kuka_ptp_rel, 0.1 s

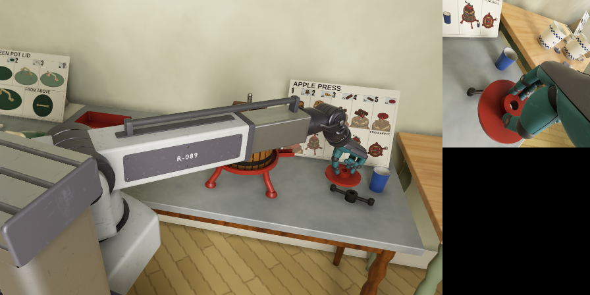R joints 41 86 150 -8 -51 14, 608 -485 155, 0 1 -100, 62 -78 -1, 31, tips 15 24 122, 25 69 123, 5 71 122, -8 28 66, -16 31 57. Torso joints 635. Base. Camera -342 -429 771, 79 29 -53, 36 -93 3

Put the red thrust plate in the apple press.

PTP_REL {A1 -1.36, A2 1.56, A3 -10.1, A4 -0.77, A5 -1.77, A6 1.34}
GRIP(16.1)
